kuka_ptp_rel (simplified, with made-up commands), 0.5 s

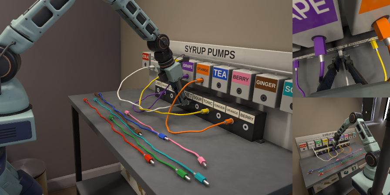R joints 9 39 10 93 -13 20 7, 701 -21 919, 48 0 -88, 0 -100 0, 13. Torso joints 335. Base. Camera 46 -869 1221, 47 84 -27, 88 -48 2

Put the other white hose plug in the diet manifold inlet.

PTP_REL {A1 0.12, A2 -2.87, A3 -0.33, A4 5.60, A5 0.08, A6 -2.33, A7 0.16}
GRIP(28.4)
